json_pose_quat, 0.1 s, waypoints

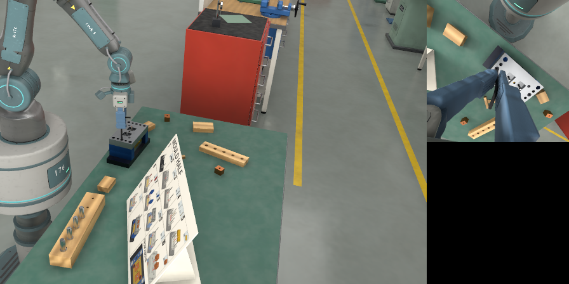R 366 92 152, 1 -1 -100, -36 93 -1, 4. Base. Camera 906 -1093 924, -14 83 -53, 97 23 11
{"arm": {"position": [0.366, 0.092, 0.152], "rotation": [0.002, -0.184, 0.983, -0.005], "gripper": 0.004}, "base": [0.000, 0.000, 0.000]}

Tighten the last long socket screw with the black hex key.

{"arm": {"position": [0.365, 0.091, 0.153], "rotation": [0.001, -0.512, 0.859, -0.005], "gripper": 0.000}}
